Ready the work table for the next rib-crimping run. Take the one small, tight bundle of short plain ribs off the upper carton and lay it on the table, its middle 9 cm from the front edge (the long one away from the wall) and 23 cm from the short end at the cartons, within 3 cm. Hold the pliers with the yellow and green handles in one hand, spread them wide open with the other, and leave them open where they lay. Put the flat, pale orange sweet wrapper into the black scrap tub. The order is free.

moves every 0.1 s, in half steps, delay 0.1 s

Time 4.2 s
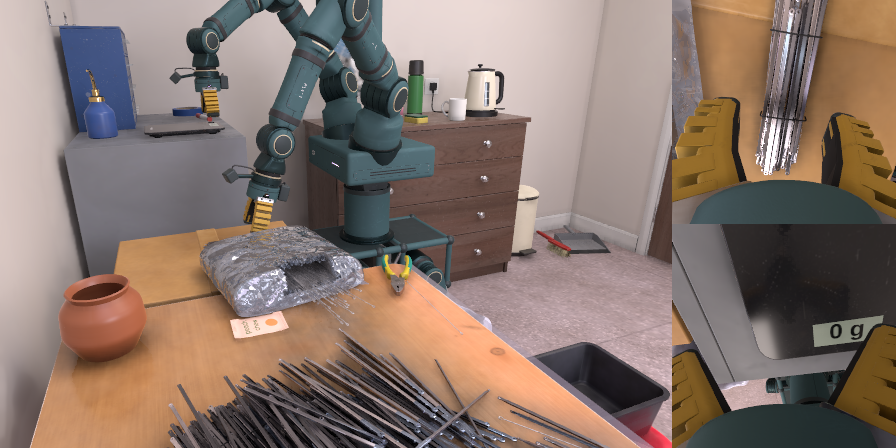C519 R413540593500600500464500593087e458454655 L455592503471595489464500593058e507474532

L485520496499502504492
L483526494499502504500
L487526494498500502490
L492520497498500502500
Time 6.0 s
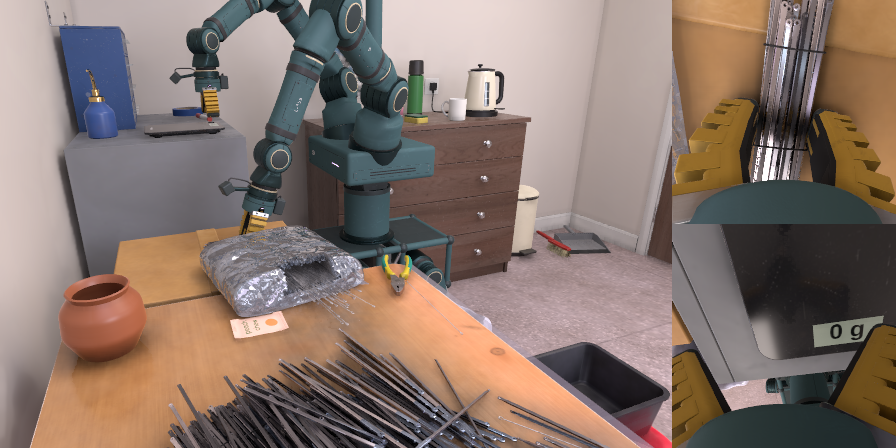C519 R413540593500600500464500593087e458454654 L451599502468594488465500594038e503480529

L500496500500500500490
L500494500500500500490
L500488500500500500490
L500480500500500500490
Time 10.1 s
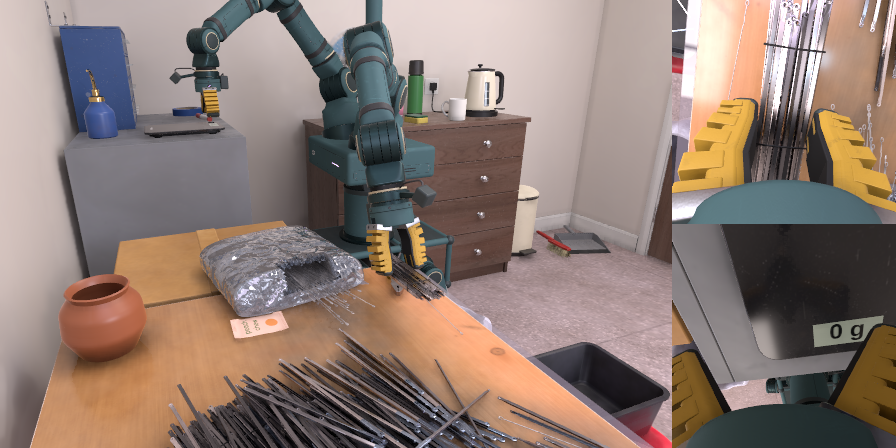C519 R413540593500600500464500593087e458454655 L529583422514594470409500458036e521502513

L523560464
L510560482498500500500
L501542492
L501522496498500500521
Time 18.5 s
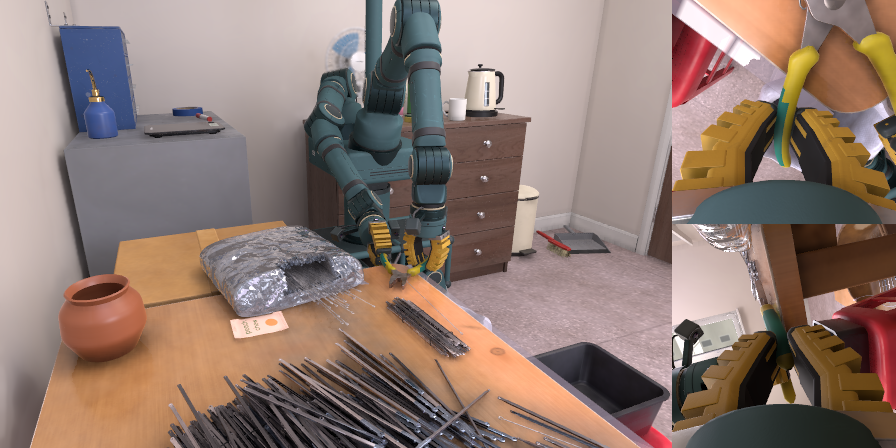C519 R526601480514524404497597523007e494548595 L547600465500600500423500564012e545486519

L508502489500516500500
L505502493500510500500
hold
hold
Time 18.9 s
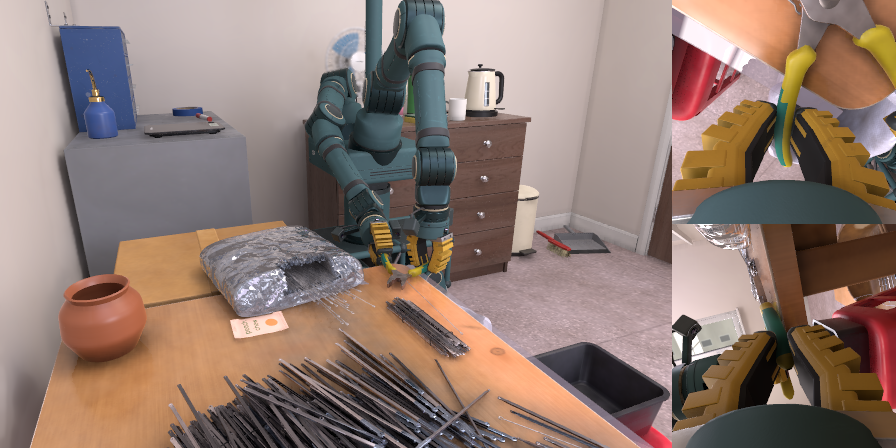C519 R527601479514524404497597523006e494548595 L547600464500600501430499571012e547487518

hold
hold
R500500500500500500500
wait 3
R500500500500500500500
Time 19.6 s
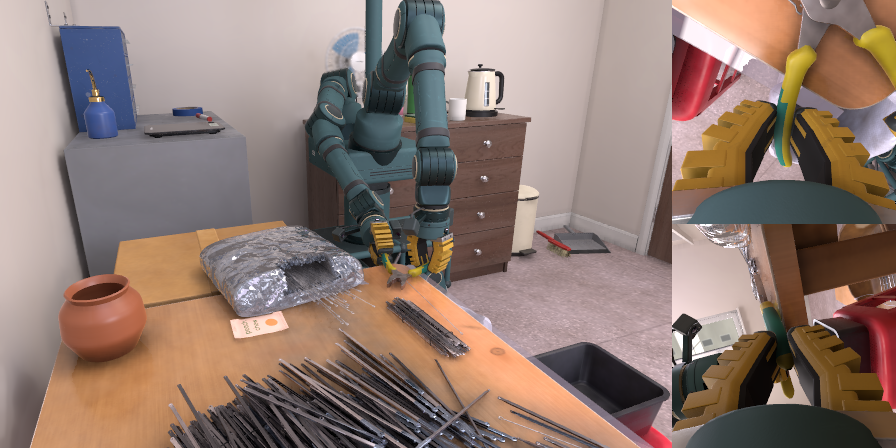C519 R527601480514523404497597523006e494548595 L547600463500600501430499572011e547487518

hold
hold
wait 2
R498500500502500500525
hold
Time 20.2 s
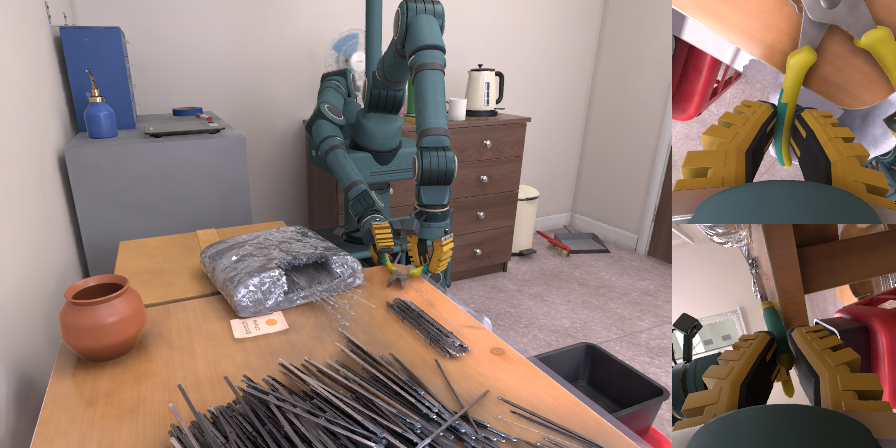C519 R528601480514523404497597523006e494548595 L548600463500600501430499572011e547487518

hold
hold
hold
hold
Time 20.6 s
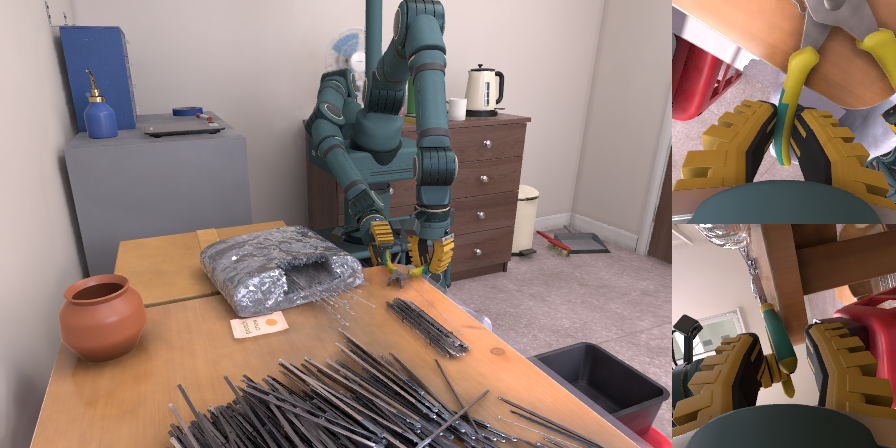C519 R527601480514523404497597523033e494548595 L548600463500600501430500572011e547487518

hold
hold
R499498506500500502500 L501500494
R493496521 L500500484
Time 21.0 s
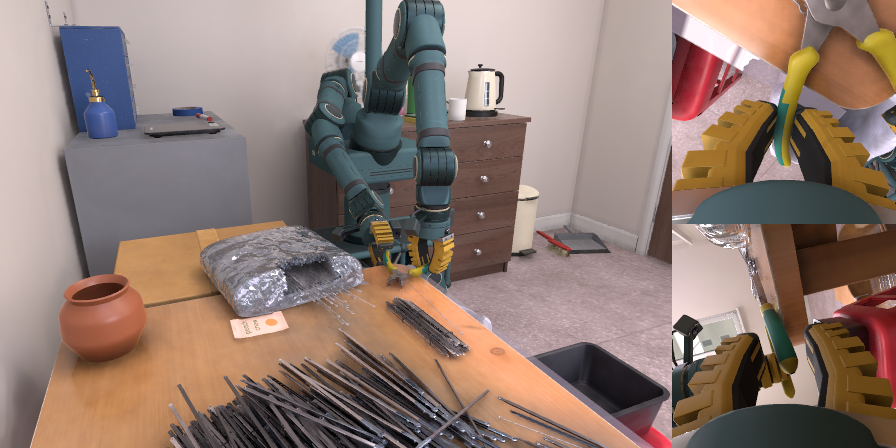C519 R527601480514524404497597523033e494548595 L548600463500600501430500572011e547487518

R485488537 L497502478
R479478552 L494502475
R468466559496500499500 L497502480498500500513
R454454559492500499500 L499502490
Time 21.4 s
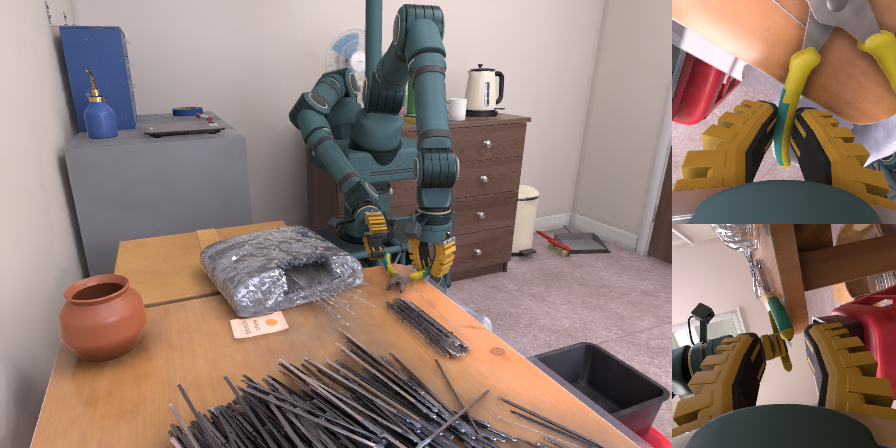C519 R524597489514523404497597523033e483540596 L547600458500600500430500572011e547490517

R446446556490498499500
R442444557490498497500
R442444557490498497500
R444444557488498498500
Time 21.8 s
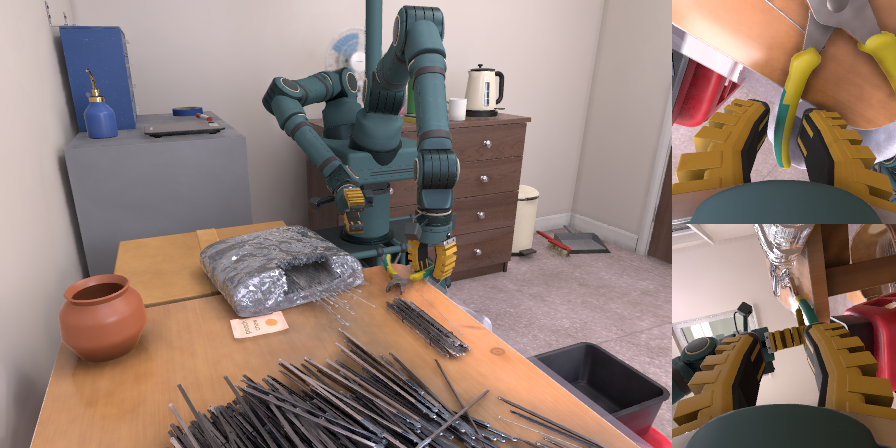C519 R512586502514516402498599516033e464530602 L547600458500600500430500572024e546490516

R443444555488500498500 L500488500
R442442557490500499500 L500466500
R442440559488498500500 L500436500
R444444557488498498500 L500412500
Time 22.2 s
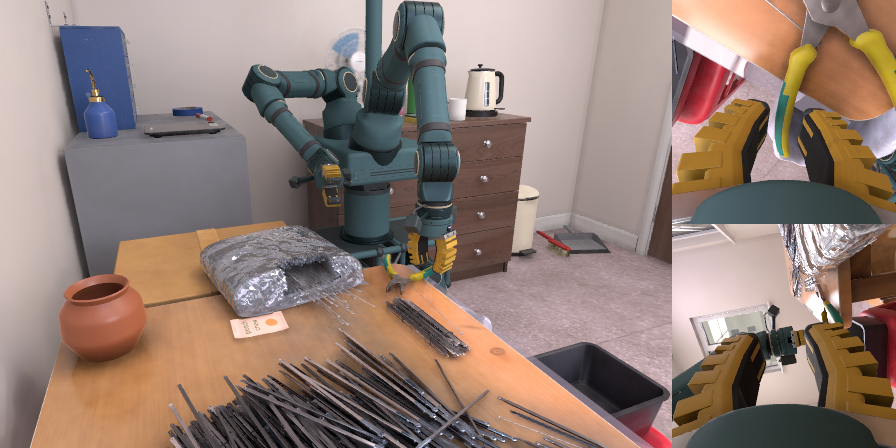C519 R499573515515508401499600508033e447521613 L547595458500600500430500572024e546488518

R447448550490500497500 L500424500
R458456543492500499500e460470548 L500464500
R473472526494498499500e476478532 L502494500
R487488510
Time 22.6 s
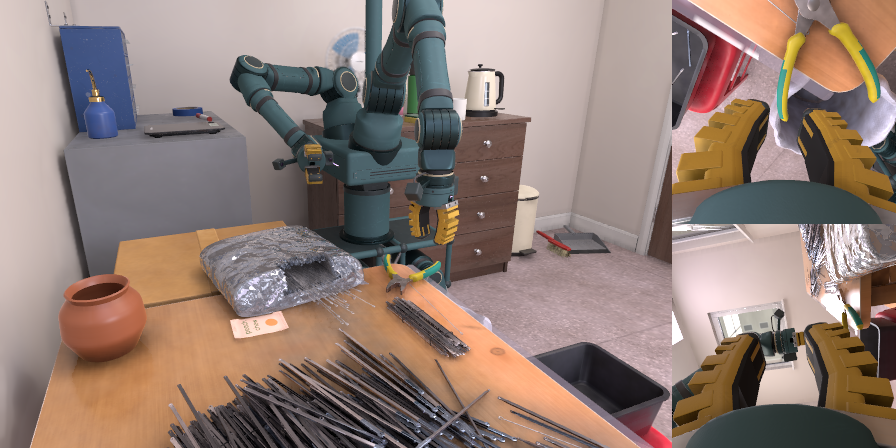C519 R489563526515501401500600501033e436514625 L547582458500600500430500572024e546479522

hold
R500498500
hold
L491498495500490502500
R500500500 L476494487501472508500
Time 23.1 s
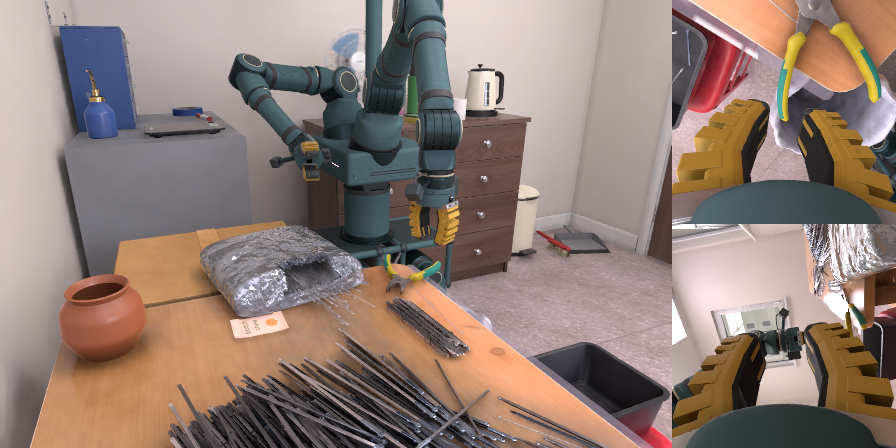C519 R488562526516500401500600500033e435513627 L547582458500600500430500572024e547479523

L460488477500454512500
L447484469498438516500
L439482466497430519500
L438482464497428521500
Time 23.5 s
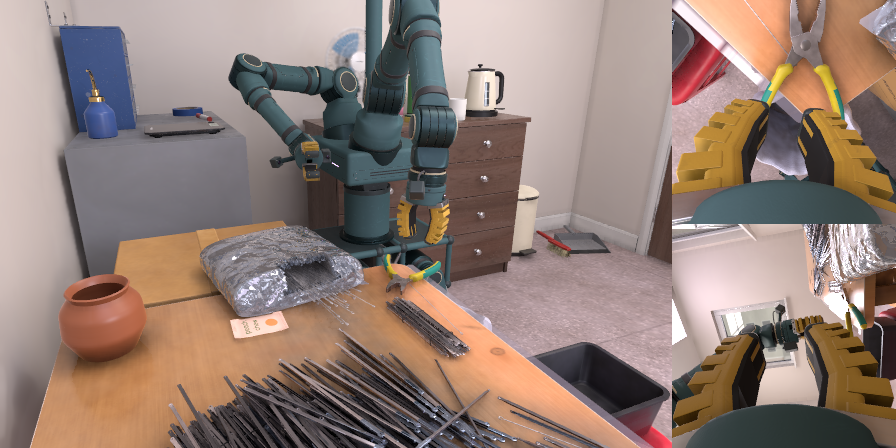C519 R488562526516500401500600500033e435513627 L539580453492600498411493545024e544480522

L440482464499428520503
L438480464499426520500
L441482466497428519504
L443484466497430519500
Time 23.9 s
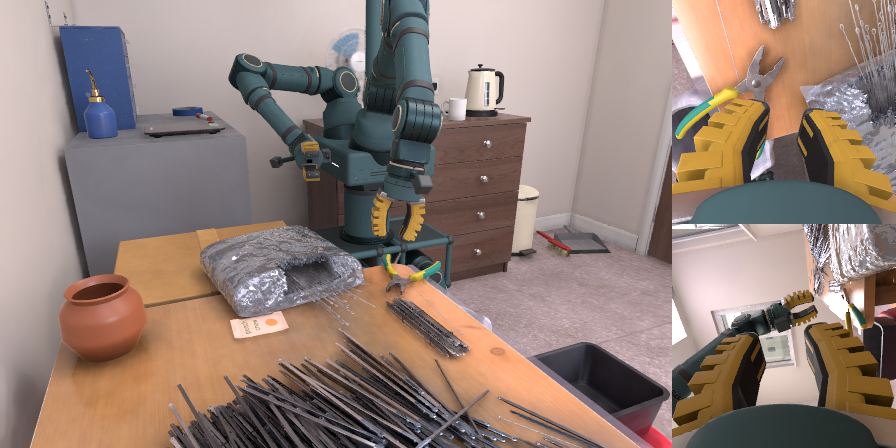C519 R488562526516500401500600500033e435513627 L526576445480597489403479491024e539481521

L442486464497428521500
L442488462497428521500
L442492462503430522500
L448496465510434529500
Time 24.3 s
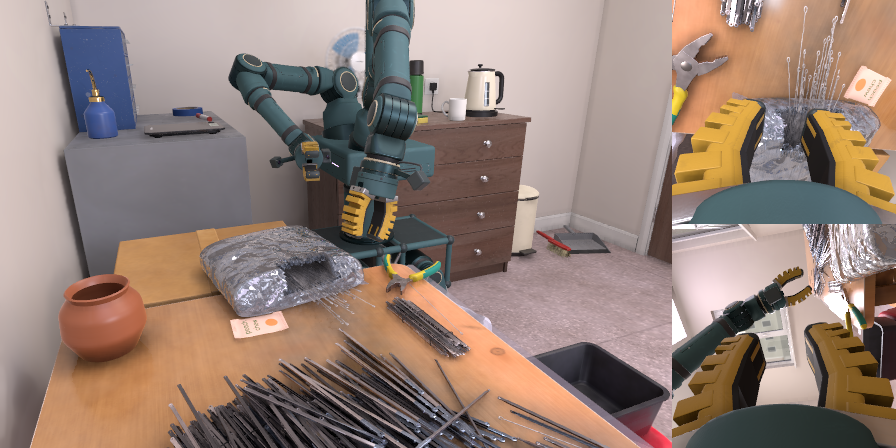C519 R488562526516500401500600500033e435513627 L513573437476594474425465443030e531481521

L452500464513436534503
L454502464516436538500
L452506464516438540500
L454508462516438540500
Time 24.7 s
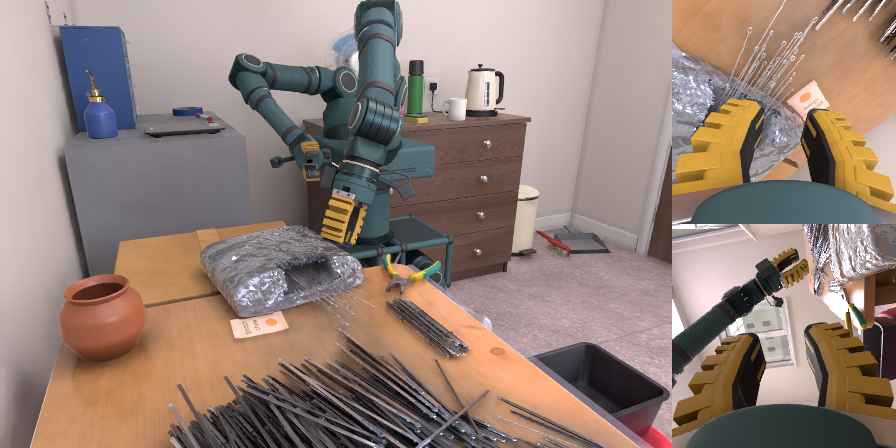C519 R488562526516500401500600500033e435513627 L502572430468590470471460413034e525488518

L458508462516438538500
L456510464516438538500
L459512466516438538500
L461512467516438538500
